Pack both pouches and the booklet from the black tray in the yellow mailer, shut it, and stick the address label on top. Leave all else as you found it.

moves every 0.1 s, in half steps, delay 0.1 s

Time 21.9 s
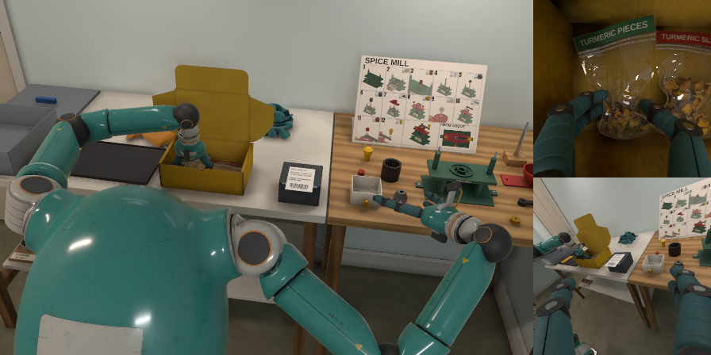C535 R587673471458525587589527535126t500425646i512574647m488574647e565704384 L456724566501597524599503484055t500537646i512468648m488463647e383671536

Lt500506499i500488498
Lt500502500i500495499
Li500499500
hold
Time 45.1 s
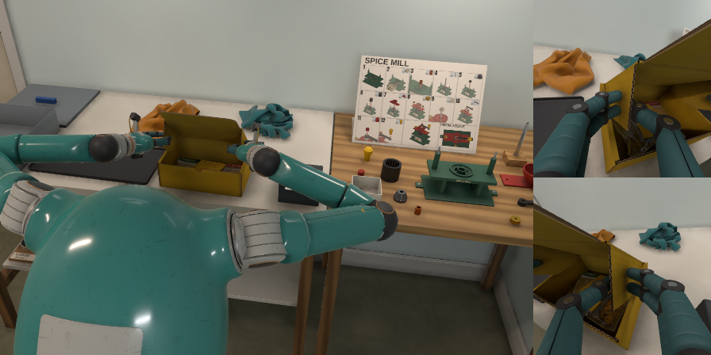C535 R495694559473537589596513524013t500483646i512514647m488513646e574690473 L437695568551534579586480453000t500509646i512492647m488492646e332676513

hold
hold
R499494493496500500500t500498500i500502500m500503500
R497486480486498497500
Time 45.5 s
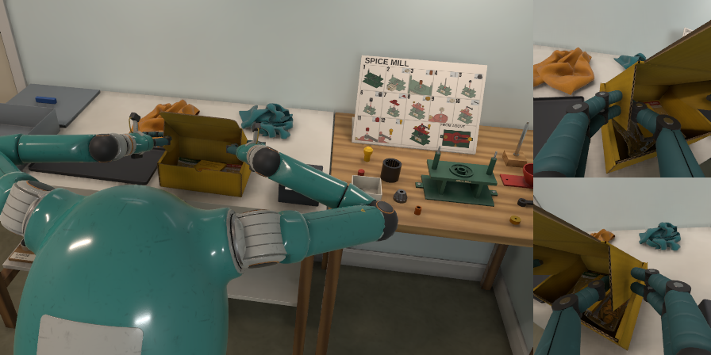C535 R495694559473537589596513524023t500479646i512520647m488519647e574690473 L437695568551534579586480453000t500509646i512493646m488492646e332676513

R497478467479496493500m500502500
R501476460475496492500
R518478464471496492500
R546480476466494492500
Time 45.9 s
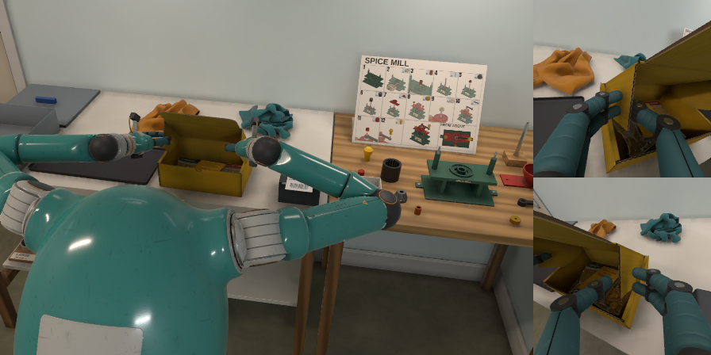C535 R494690552473549583596513524027t500477646i512522647m488521647e575682474 L437695568551534579586480453000t500509646i512493646m488492646e332676513

R564474493465496493500t500506500i500495500m500495500
R563460508466498496500
R546442524470498501500i500495500m500495500
R518426539478502507500t500506500i500494500m500494500
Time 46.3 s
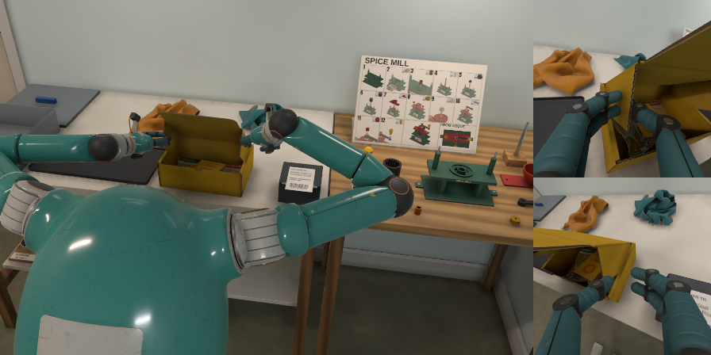C535 R506684550474569568596515523020t500481646i512519647m488519647e579669470 L437695568551534579586480453000t500509646i512493646m488492646e332676513

R486420545482504509500t500505500i500495500m500495500
R458422541484506505500t500505500i500494500m500494500
R439430531489506499500t500506500i500494500m500494500
R422444520494506495500t500505500i500494500m500494500
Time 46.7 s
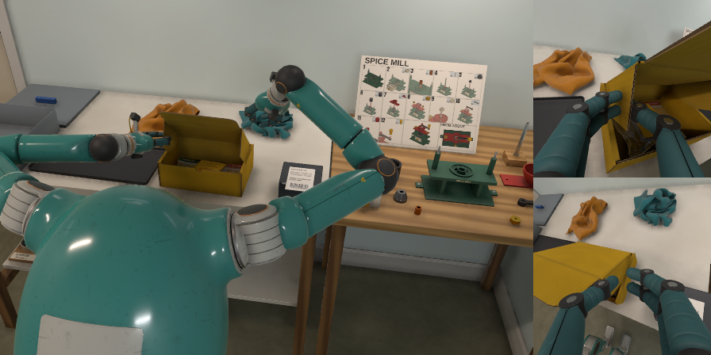C535 R505668558471577557596523518009t500487646i512513647m488513647e570663484 L437695568551534579586480453000t500509646i512493646m488492646e332676513

R411458515497506489500t500505500i500494500m500494500
R402468510498504486500t500504500i500494500m500495500
R401476505502504483500t500504499i500497499m500497499
R402484503505506482500t500507497i500495498m500494498 Lt500492496m500504499
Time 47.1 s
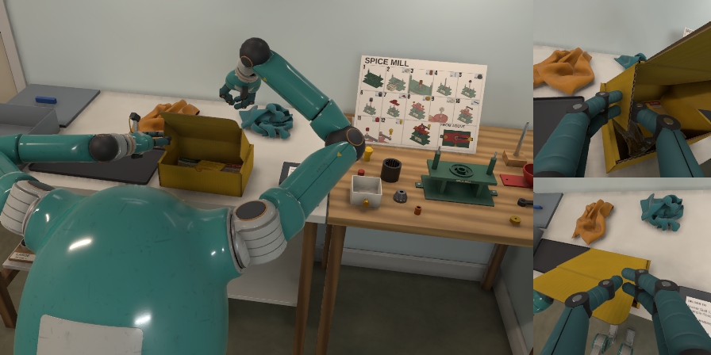C535 R486658561478581555598517514000t500493646i512507647m488506647e552654500 L437695568551534579586480453000t500509646i512493646m488492646e332676513

R408490504506506480500i500496498
R422496503505504482500t500507497i500495498m500495498e423456523
R447498502505502487500t500502499i500498499m500498499e452458507
R477498501e482476500 Le496494500
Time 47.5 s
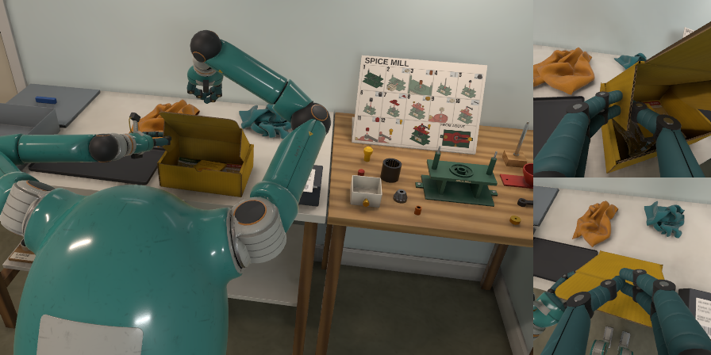C535 R469656562491581558599504511000t500496645i512505646m488504646e533644509 L437695568551534579586480453000t500509646i512493646m488492646e332676513

hold
hold
Rt500503499
hold
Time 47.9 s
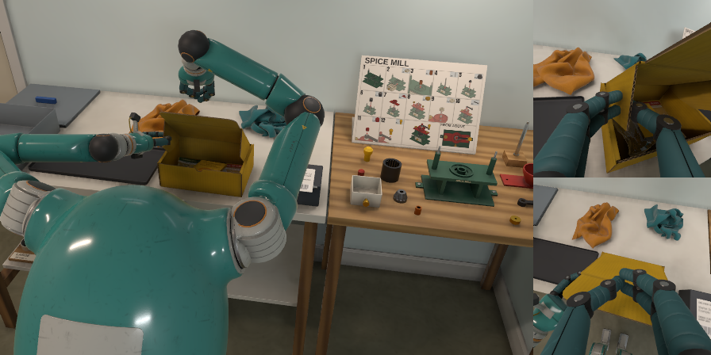C535 R464655563494581559600500510000t500495645i512504646m488504646e531641509 L437695568551534579586480453000t500509646i512493646m488492646e332675513

hold
R497514487500502500500
R493524474502506501500
R493528469e509498496
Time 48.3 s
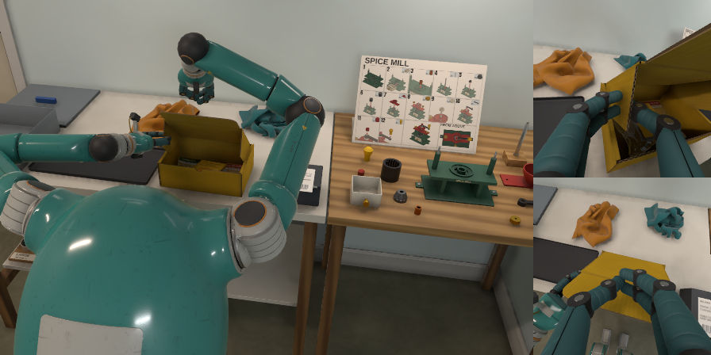C535 R464656562494581559600500509000t500495645i512505646m488504646e531642509 L437695568551534579586480453000t500509646i512493646m488492646e332675513

R494526472500504500500e511488492 L500502500500502500500t500494497i500502499m500503499
R495522475e507492495 L497500501501512507500t500498499i500501500m500501500
R495520479e505500498 L494500503502520514500t500501500i500499500m500499500
R499514488 L495500502503516511500t500502500i500498500m500498500
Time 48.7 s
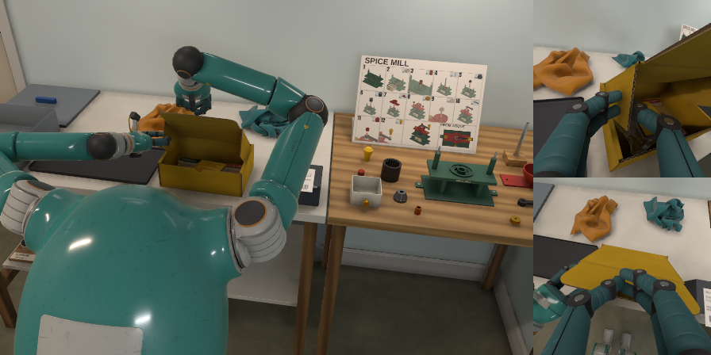C535 R462662555496580560600500506000t500495645i512505646m488504646e533641508 L436695568554536576584483448002t500510646i512492647m488491646e331674512

Lt500503500i500496500m500496500
Lt500503499i500495500m500495500
Lt500510499i500490500m500491500
Lt500508499
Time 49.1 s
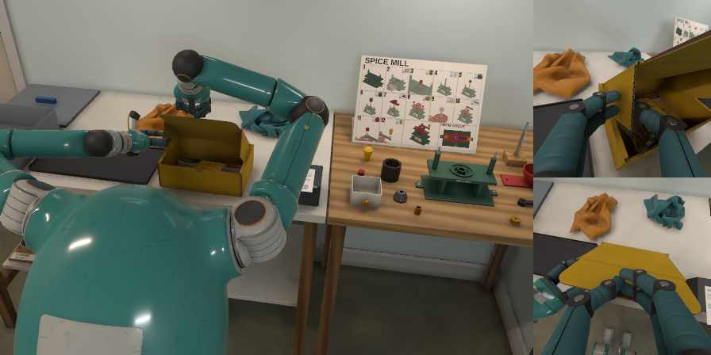C535 R462663554496580560600500506000t500495645i512505646m488504646e534641508 L436695568557536574582487444008t500513646i512489646m488488646e329671510

hold
hold
L499498497497500501500t500502500i500497500m500497500
L497490485490502506500i500497500
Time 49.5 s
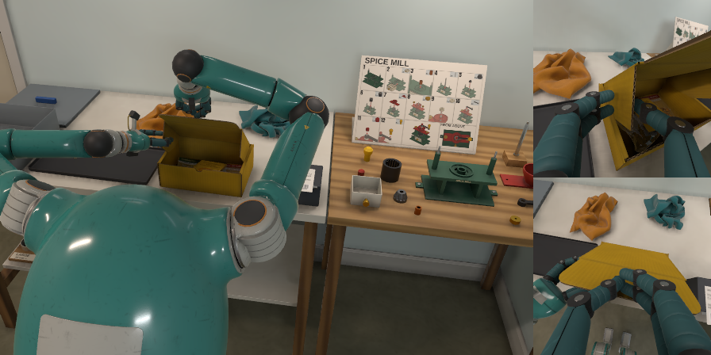C535 R462663554496580559600500506000t500495645i512505646m488504646e533641508 L436695568557537574582487444023t500521645i512481646m488481646e329671510

L493480469483502511500t500504500i500495500m500495500
L485474463478504516500t500512500i500487500m500487500
L473474466473504518500t500520500i500480500m500480500
L448476482470504518500t500525500i500474500m500474500
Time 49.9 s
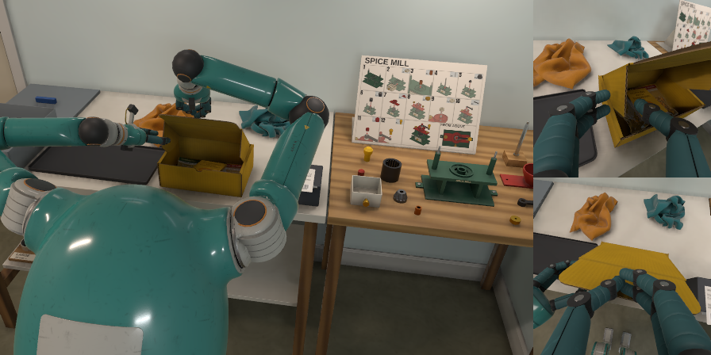C535 R462663554496580559600500506000t500495645i512505646m488504646e533641508 L433691562554551567582487444039t500528645i512473647m488473646e328663509

R498504495 L428482504472506519500t500526500i500472500m500472500
R494522477494500499500 L429488515476516517500t500519500
R492544458488500498500 L447494520482526513500
R490564445481500497500e499506502 L474500525490532506500t500505500
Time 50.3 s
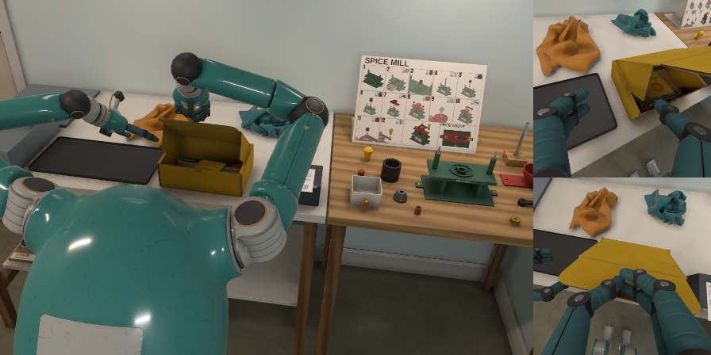C535 R461666551496582557600500506000t500495645i512505646m488504646e533642508 L419688563551568552579487440095t500556646i512444647m488444647e323653500

R489574443476500499500e500502500 L495504527497538501500
R489580447471500499500e495514506 L504508531501540498500
R491588452470500498500e493536514 L506506537502538496500
R492594462470500498500e492546516 L510510541503538495500
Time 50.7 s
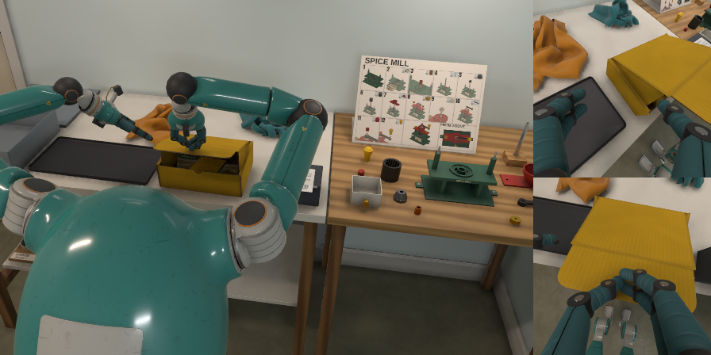C535 R459683539498591542600500506000t500495645i512505646m488504646e533644509 L418688569562570536560486421100t500559646i512442647m488442646e323655501

R495590475471500499500e494552515 L516512544503538495500
R497574485476500499500e496542512 L523514550504538493500
R498558490483500498500e496534507 L532518555504538493500e552538561
R499530497491500500500 L548524554506534492500
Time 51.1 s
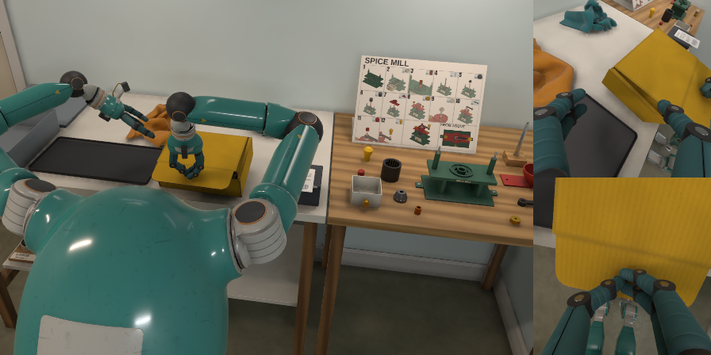C535 R458701533499597523600500506000t500495645i512505646m488504646e532654512 L422691579573566518536485408100t500559646i512442647m488442646e330662510

R500508500t500504498i500497499m500498499 L566524550506530492500
Rt500506497i500496498m500496498 L586528529505520494500
L601516509504510497500
R500500500 L607512494
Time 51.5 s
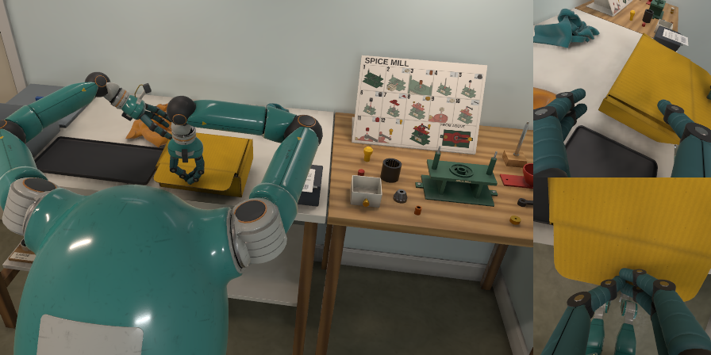C535 R458703533499598521600500506000t500496645i512504646m488504646e532656512 L438696587579562505516487402100t500559646i512442647m488442646e345670524

Rt500505498i500496499 L607510488
L608512486
L605510484e561498525
L592510487e557496520
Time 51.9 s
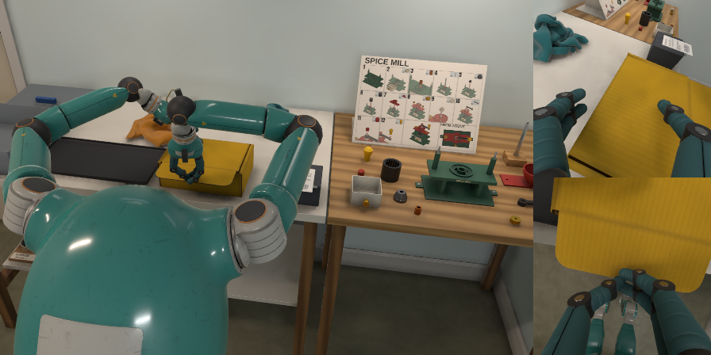C535 R458703533499598521600500506000t500496645i512504646m488504646e532656512 L459698584578562505516488402100t500559646i512442647m488442646e359672530

Rt500502499i500498499m500498500 L574506491e547498513
Ri500499500m500499500 L541504494e529500508
L512500499e508500502
Rt500502499i500499499
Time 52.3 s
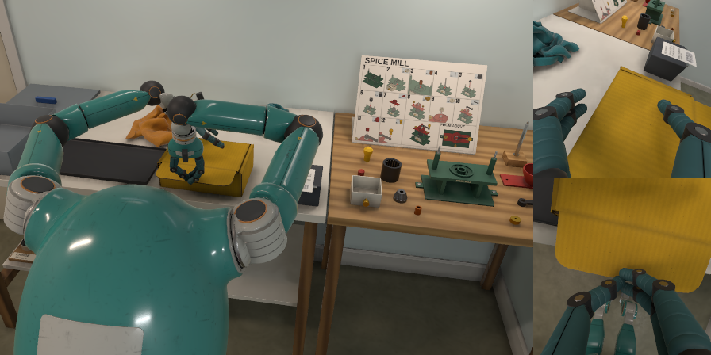C535 R458703533498598521600500506000t500496645i512504647m488504646e532656512 L475700582578562505516488402100t500559646i512442647m488442646e369672534

hold
L500500500
hold
Rm500498499 L500506500
R500502500500498500500 L498522504
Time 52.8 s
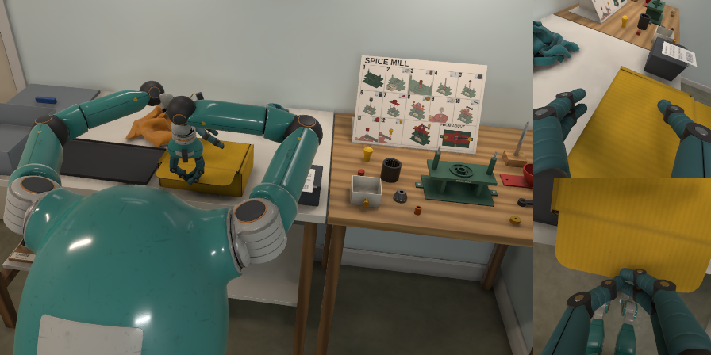C535 R458703533498598521600500506000t500496645i512505646m488504646e532656512 L474700582578562505516488402100t500559646i512442647m488442646e369672534

R500508500 L497534501
R501522498 L497532494
R500532496 L497520489
R498536495 L497510492500498500500
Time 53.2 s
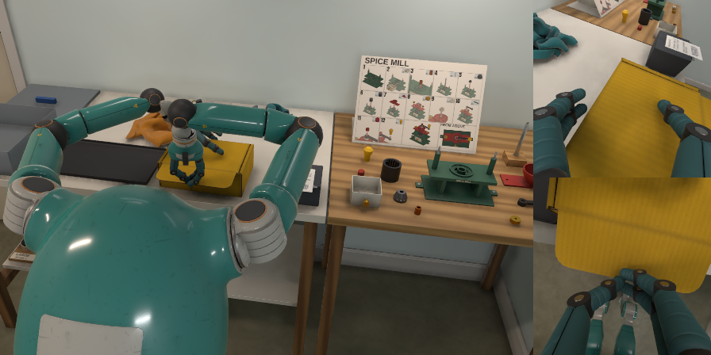C535 R458706533498598521600500507000t500496645i512505646m488504646e532657512 L474706581579562505516488402100t500559646i512442647m488442646e368675533

R498536495t500505498i500496498m500496498 L499504497
R498534490t500510495i500493497m500492496
R499536488t500518490i500487494m500486493
R499538493t500522487i500484493m500483491 Lt500499500
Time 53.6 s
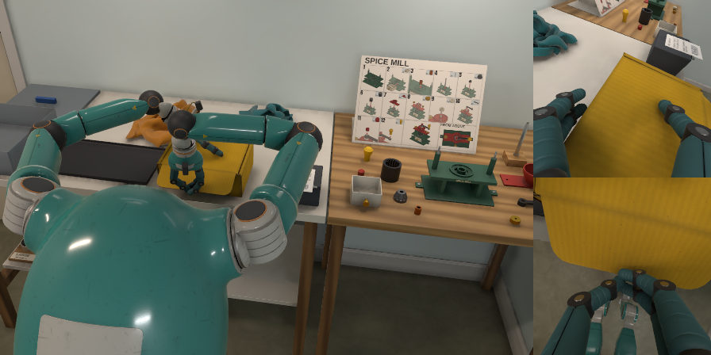C535 R457712531498598522600500507000t500497644i512503644m488503646e532661513 L474706580579561506517487402101t500560645i512442647m488442646e367675533

R499534497i500485493 L502502501498498499500
Rt500519488 L504498505489492499500t500499500
Rt500514492i500490495m500489494 L508490506480486499500
Rt500511494i500492497m500491496 L509488509476480499500m500502501
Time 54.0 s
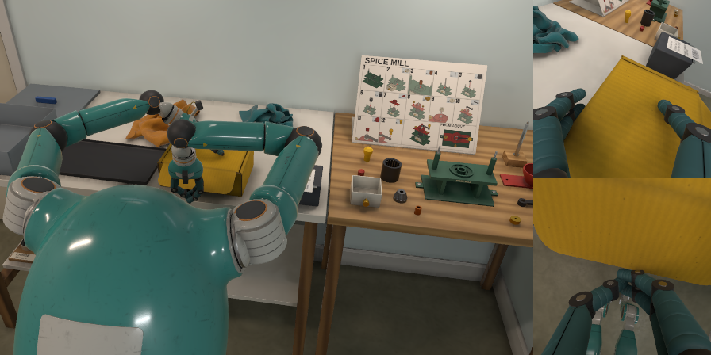C535 R457717530499598521600500507000t500499644i512501645m488502645e532664513 L474706581579561505520482404101t500559645i512442647m488440646e367675533

R502498505t500506497i500496499m500495498 L510488512471476499500
R503488515t500501499i500501500m500499500 L509488514470476498500m500503501
R505478525t500498500i500502501m500502501 L509488514470478498500
R505472530i500502501 L510490512471478499500
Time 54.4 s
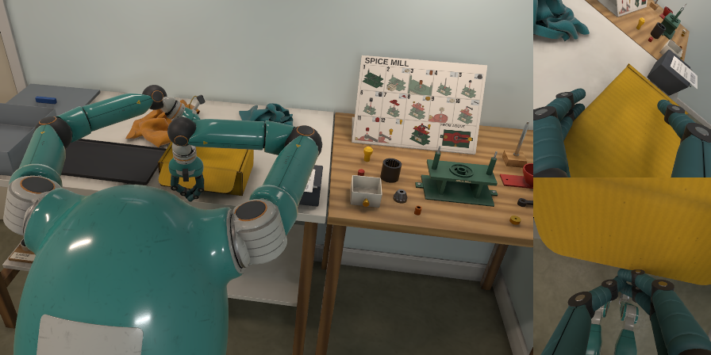C535 R458716532499598521600500507000t500497645i512502645m488503646e532664513 L476703584579562506535463414102t500559645i512442647m488438646e371673534

R506468532m500501500 L511492510470476498500m500508501
R505468534t500501499i500502500m500500499 L509492509468474497500m500511502
R504468531 L507494508470476498500m500512502
R505470530 L505496507474480498500m500511502
